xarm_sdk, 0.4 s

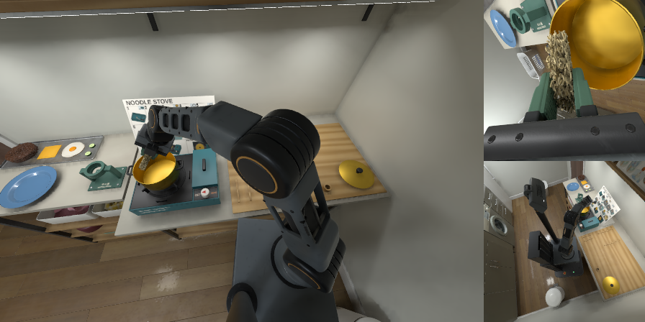R 333 514 271, -1 61 -79, 1 -79 -61, 23. Base. Camera 11 172 715, 57 4 -82, 7 -100 0
arm.set_servo_cartesian([333.1, 513.8, 271.2, -142.3, 0.1, 0.6])
arm.set_gripper_position(206)
base.move(0.0, 0.0, 0.0)

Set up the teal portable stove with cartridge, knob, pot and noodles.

arm.set_servo_cartesian([330.5, 523.4, 236.5, -141.9, 0.0, 0.6])
arm.set_gripper_position(195)
